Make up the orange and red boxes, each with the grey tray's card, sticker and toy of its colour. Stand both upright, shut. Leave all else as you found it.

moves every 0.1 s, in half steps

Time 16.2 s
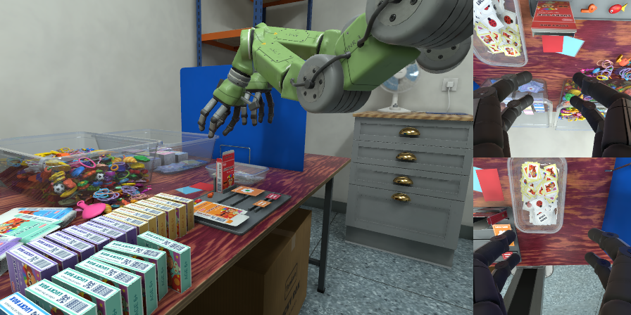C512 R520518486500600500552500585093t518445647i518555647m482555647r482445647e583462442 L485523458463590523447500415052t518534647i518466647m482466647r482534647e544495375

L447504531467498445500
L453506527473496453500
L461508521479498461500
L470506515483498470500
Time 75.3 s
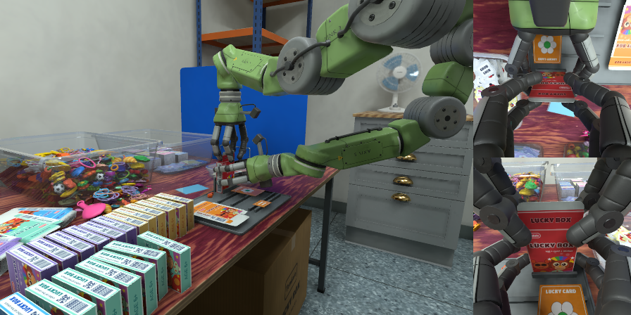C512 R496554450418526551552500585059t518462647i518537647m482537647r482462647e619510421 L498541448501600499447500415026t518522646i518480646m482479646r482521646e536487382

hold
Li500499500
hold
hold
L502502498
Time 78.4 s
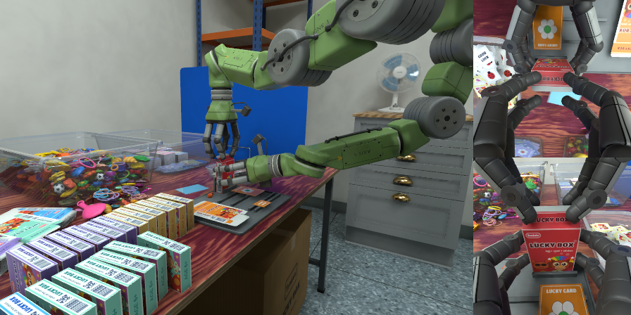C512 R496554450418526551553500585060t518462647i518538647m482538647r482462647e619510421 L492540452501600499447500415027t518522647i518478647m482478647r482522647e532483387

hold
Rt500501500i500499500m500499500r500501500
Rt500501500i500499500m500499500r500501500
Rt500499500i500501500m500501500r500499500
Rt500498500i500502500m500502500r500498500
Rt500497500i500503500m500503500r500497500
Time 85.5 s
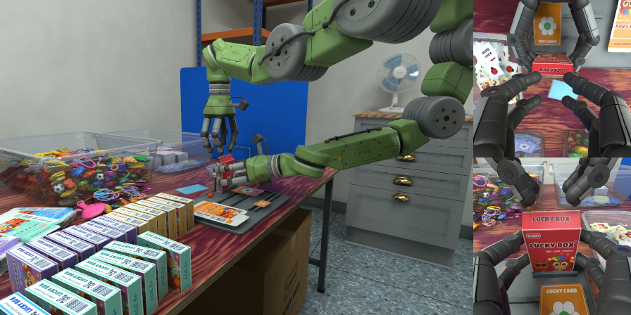C512 R496554450419526552554500584059t518463646i518538646m482538646r482463646e619510421 L491536453501600499446500416027t518522647i518478647m482478647r482522647e531480388

L482506510
L480514511
L486522508
L494516502
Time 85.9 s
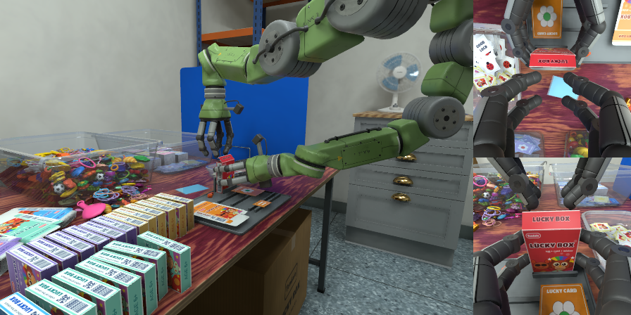C512 R496554450419526552554500584059t518463646i518538646m482538646r482463646e619510421 L487539455501600499446500416027t518522647i518478647m482478647r482522647e528478391

L502508498
L504504494
L504502494
L504500496
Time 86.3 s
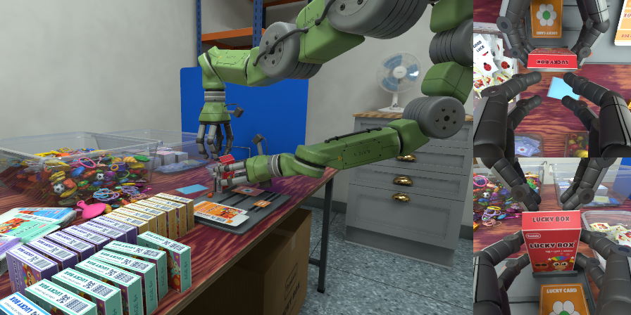C512 R496554450419526552554500584059t518463646i518538646m482538646r482463646e619510421 L487541455501600499446500416027t518522647i518478647m482478647r482522647e528479390

hold
hold
L502498498
hold
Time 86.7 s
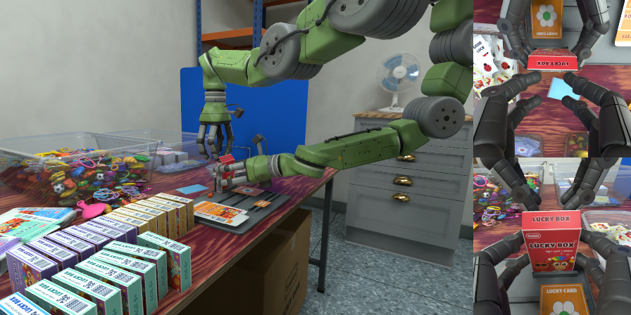C512 R496554450419526552554500584059t518463646i518538646m482538646r482463646e619510421 L487541455501600499446500416027t518522647i518478647m482478647r482522647e528479390

hold
hold
L500498498
L498494500
L500488498
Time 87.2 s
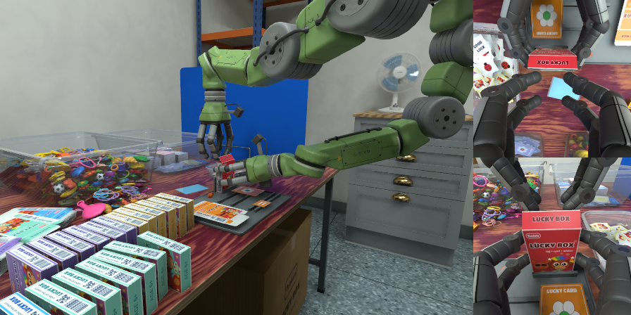C512 R496554450419526552554500584059t518463646i518538646m482538646r482463646e619510421 L487540455501600499446500416027t518522647i518478647m482478647r482522647e528479390

L504486496
L504490496
hold
hold
hold
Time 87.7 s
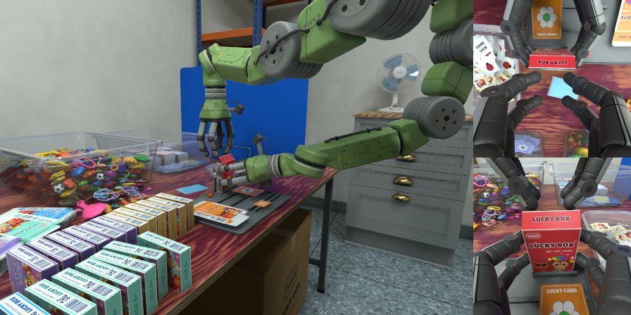C512 R496554450419526552554500584059t518463646i518538646m482538646r482463646e619510421 L488539455501600499446500416027t518522647i518478647m482478647r482522647e528479390

L508492494
L514486490
L516490488
L516500488
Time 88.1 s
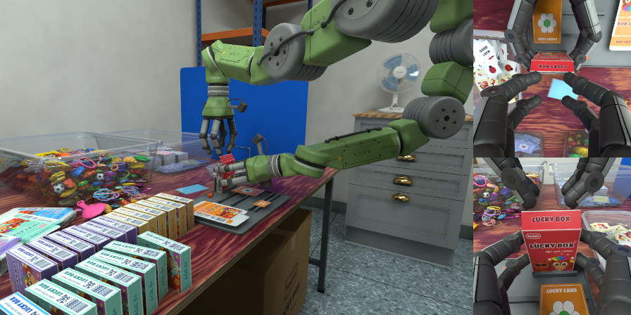C512 R496554450419526552554500584059t518463646i518537646m482538646r482463646e619510421 L490537453501600500446500416027t518522647i518478647m482478647r482522647e530480388

L510508492500500500500
L504512496
L502516498
L500512500
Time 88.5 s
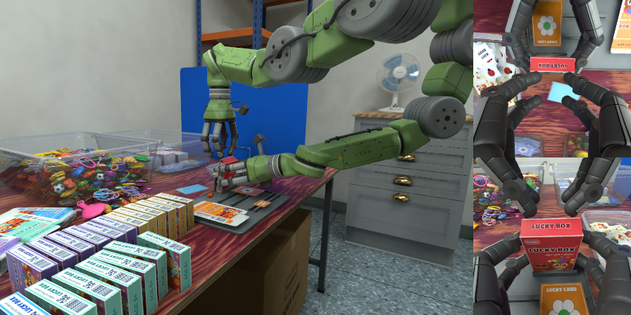C512 R496554450419526552554500584059t518463646i518537646m482538646r482463646e619510421 L491539453501600499446500416027t518522647i518478647m482478647r482522647e531481388

Li500499500
L500500498
Lt500501499
hold
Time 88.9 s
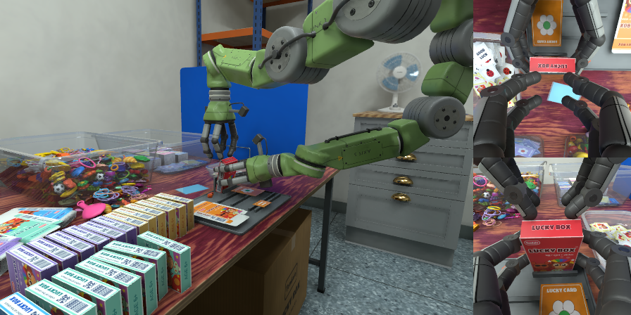C512 R496554450419526552554500584059t518463646i518537646m482538646r482463646e619510421 L491540453501600499446500416028t518522646i518478646m482478647r482522647e531482388

hold
hold
L502492498t500500501
L504484498
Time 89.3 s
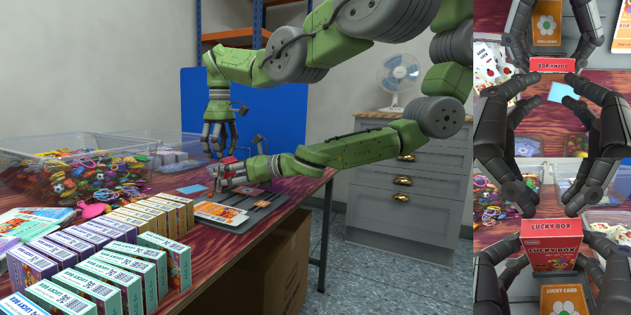C512 R496554450419526552554500584059t518463646i518537646m482538646r482463646e619510421 L491539453501600499446500416029t518523646i518478646m482478647r482522647e531481388

L512480492
L518482486
L520492485e512516486
L518504488
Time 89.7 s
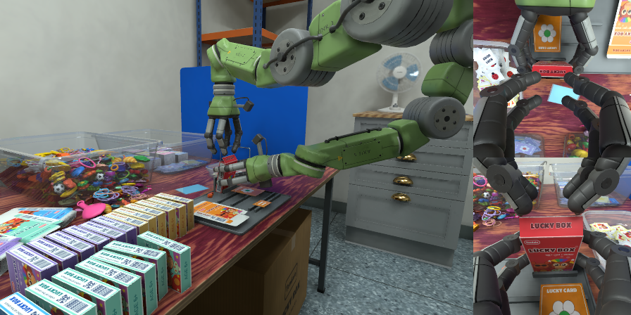C512 R496554450419526552554500584059t518463646i518537646m482538646r482463646e619511421 L494537451501600500446500416029t518522647i518478646m482478647r482522647e533483386

L510512492
L502512500
L496512502
L496508502
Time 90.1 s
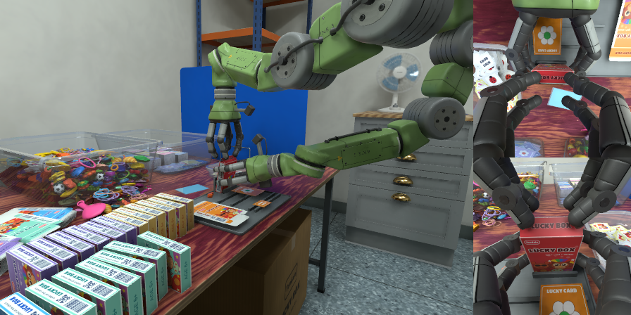C512 R496554450419526552554500584059t518463646i518537646m482538646r482463646e619511421 L494539451501600499446500416029t518522647i518478646m482478647r482522647e533484385

L496504500
L496504500
hold
hold
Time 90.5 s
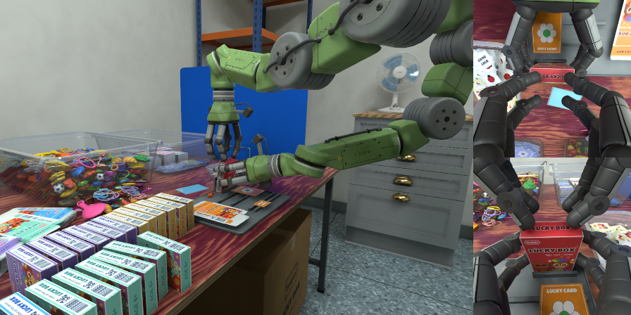C512 R496554450419526552554500584059t518463646i518537646m482538646r482463646e619511421 L493540451501600499446500416029t518522647i518478646m482478647r482522647e533484386

hold
L500500500
L500502500
L500502500
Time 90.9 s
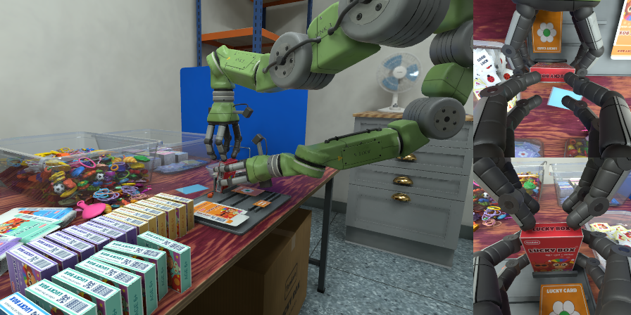C512 R496554450419526552554500584059t518463646i518537646m482538646r482463646e619511421 L493541451501600499446500416029t518522647i518478646m482478647r482522647e533484386

L500502500
L500502500
hold
L500502498
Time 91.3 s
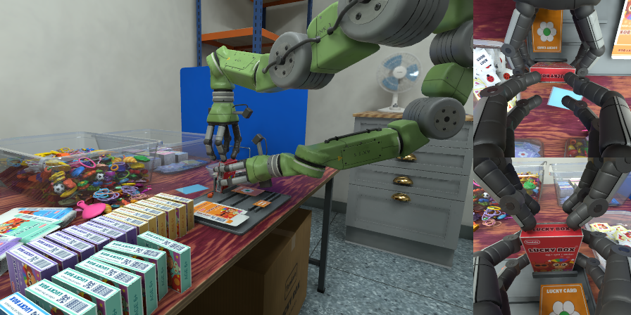C512 R496554450419526552554500584059t518463646i518538646m482538646r482463646e619511421 L493541451501600499446500416029t518522647i518478646m482478647r482522647e532484386

Lt500499500
hold
Li500501501
hold
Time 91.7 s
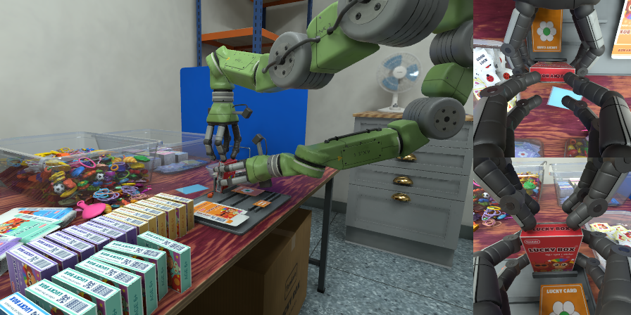C512 R496554450419526552554500584059t518463646i518538646m482538646r482463646e619511421 L493541451501600499446500416028t518522647i518478647m482478647r482522647e532484386

hold
Li500501500
hold
hold
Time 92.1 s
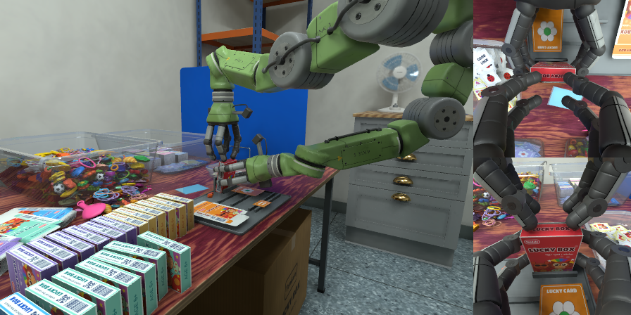C512 R496554450419526552554500584059t518463646i518538646m482538646r482463646e619511421 L493541452501600500446500416027t518522647i518478647m482478647r482522647e532484386

hold
Lt500501500i500500499
Li500500499
Li500499500
L502496498t500501500
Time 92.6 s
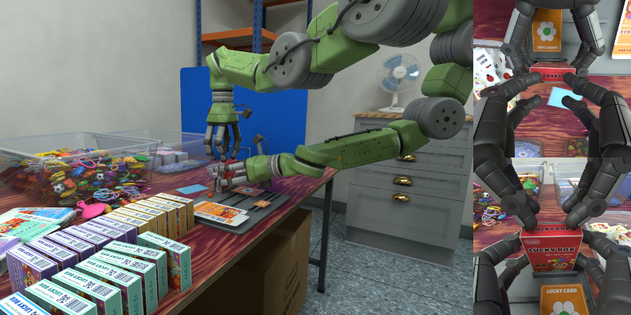C512 R496554450419526552554500584059t518463646i518538646m482538646r482463646e619511421 L493541452501600499446500416027t518521646i518479646m482478647r482522647e532484386

L504488496
L506478494
L508474494
L506482496
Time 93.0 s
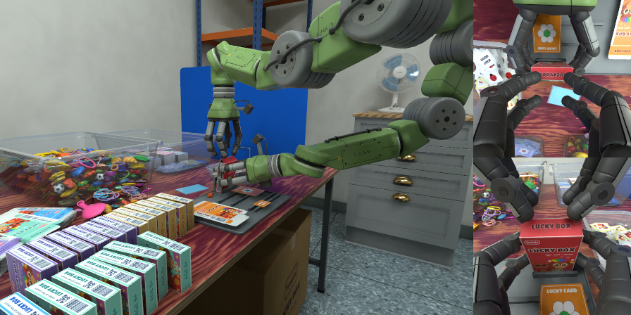C512 R496554450419526552554500584059t518463646i518538646m482538646r482463646e619511421 L494538451501600500446500416028t518522647i518478646m482478647r482522647e533484385

hold
hold
hold
hold
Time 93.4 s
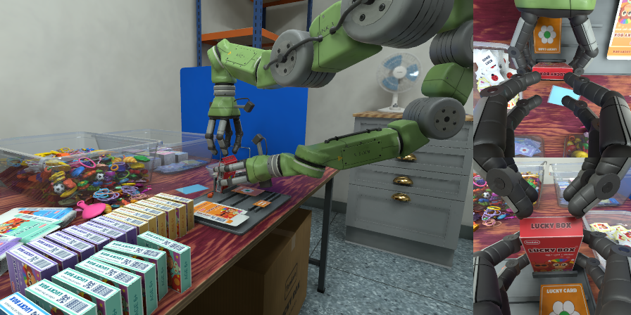C512 R496554450419526552554500584059t518463646i518538646m482538646r482463646e619511421 L494537451501600499446500416028t518522647i518478646m482478647r482522647e533483385

hold
hold
hold
Lt500504500i500496500m500495500r500505500
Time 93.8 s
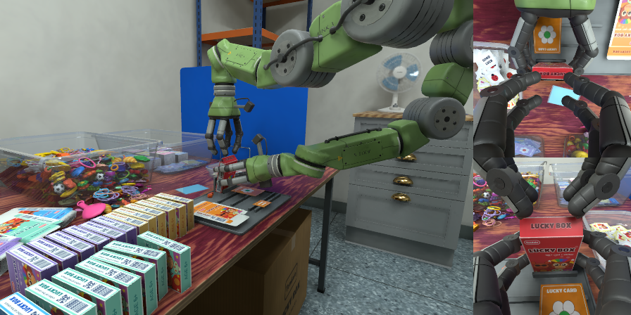C512 R496554450419526552554500584059t518463646i518538646m482538646r482463646e619511421 L494537451501600499446500416028t518522647i518478646m482478647r482522647e533483385

L500500500t500510500i500490500m500490500r500510500
Lt500515500i500485500m500485500r500515500
Lt500516500i500483500m500483500r500517500
hold
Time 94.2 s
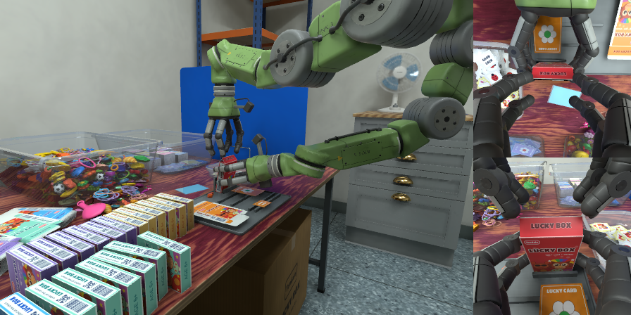C512 R496554450419526552554500584059t518463646i518538646m482538646r482463646e619511421 L494537451501600499446500416056t518536647i518465647m482465647r482535647e533483386

Lt500506500
hold
hold
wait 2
L500502498
